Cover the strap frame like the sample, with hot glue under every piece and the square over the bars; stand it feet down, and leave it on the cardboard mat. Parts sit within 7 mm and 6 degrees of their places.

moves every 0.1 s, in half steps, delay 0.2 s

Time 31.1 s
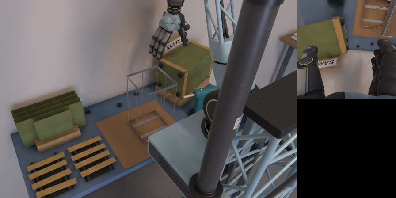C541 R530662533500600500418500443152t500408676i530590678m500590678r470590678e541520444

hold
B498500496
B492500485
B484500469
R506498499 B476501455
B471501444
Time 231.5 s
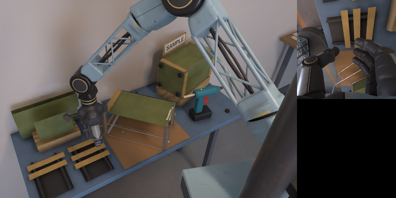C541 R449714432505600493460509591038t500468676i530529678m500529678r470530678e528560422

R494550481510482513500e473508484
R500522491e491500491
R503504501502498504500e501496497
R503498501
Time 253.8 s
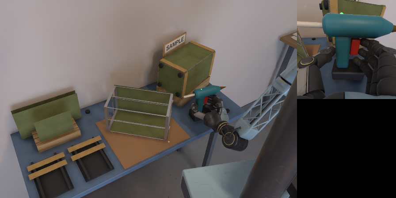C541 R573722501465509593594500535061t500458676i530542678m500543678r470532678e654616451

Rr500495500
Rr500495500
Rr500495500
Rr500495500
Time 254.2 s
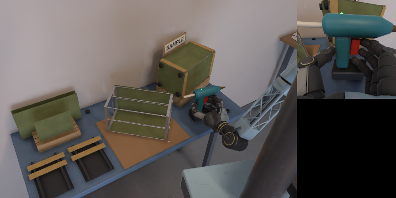C541 R573722501465509593594500535061t500458676i530542678m500542678r470525678e654616451

Rr500495500
Rr500495500
Rr500495500
Rr500495500
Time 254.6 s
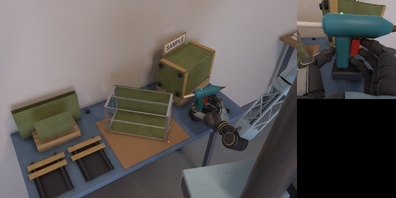C541 R573722501465509593594500535061t500458676i530542678m500542678r470520678e654616451

Rt500503500i500499500m500499500r500499500
Rt500507499i500497500m500497500r500498499
Rt500510498i500495499m500495499r500496498
Rt500511498m500495499
Rt500511498i500494499m500494499r500494498
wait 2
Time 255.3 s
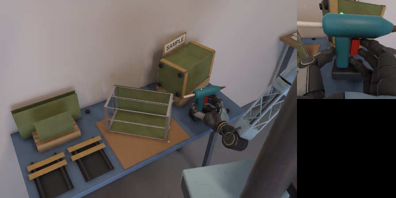C541 R573722501465509593594500535057t500460676i530541678m500541678r470517678e654616451

Ri500496500
hold
R503500501
Re507502497
R502502499
hold
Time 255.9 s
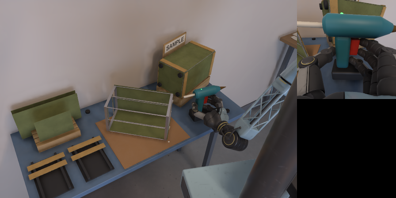C541 R573722501465509593594500535056t500460676i530540678m500540678r470517678e654616451

hold
R502486499
R502470499500496500500
R503462497507478501500e471434504
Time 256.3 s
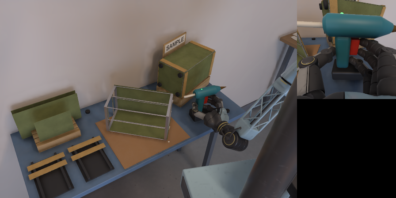C541 R573722501465509593594500535056t500461676i530540678m500540678r470517678e655616450

R507462490512458503500e453426508
R508460483512446503500e472430495
R512458473509442500500
R514452458502440499500
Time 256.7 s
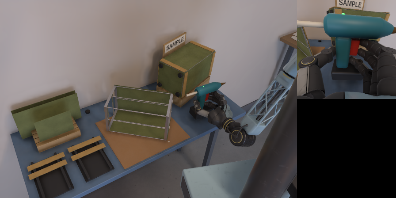C541 R573715499447503584584499554056t500461676i530540678m500540678r470517678e649602450

R510444449495440498500
R501432445483440497500e490400458
R492422444473444494500e482390451
R480414450466450493500e473386446
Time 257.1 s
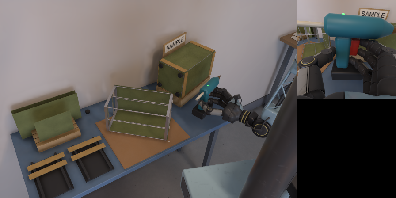C541 R575706491419503559559498581056t500461676i530540678m500540678r470517678e648589446

R461408458460456494500e454390451
R442406474454464495500
R425408485449470494500
R411412496447476495500
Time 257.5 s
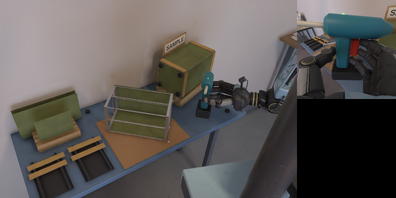C541 R571689480404517524527519595056t500461676i530540678m500540678r470517678e643566435

R400418506446482496500i500495499r500493497
R390426514446488498500e427466494
R384438520449492499500e437482502
R383448522450494501500
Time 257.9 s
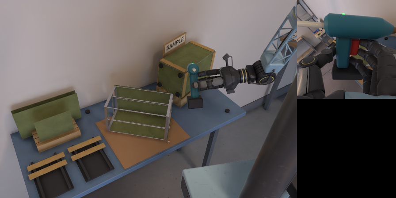C541 R549669478403525496511558581055t500462676i530540678m500540678r470518678e619548430

R379458524452498502500
R376468523454500501500
R374476522455502503500t500508498r500491497
R374484522456506505500
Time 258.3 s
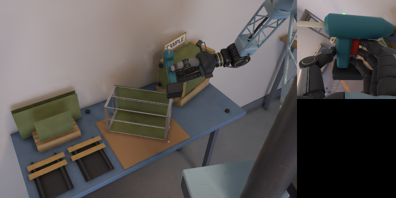C541 R527660482404522484509581558054t500462676i530540678m500540678r470519678e609548432

R373494520457508506500
R373504516459508506500
R373514511461510507500
R381522508466514507500e448548536
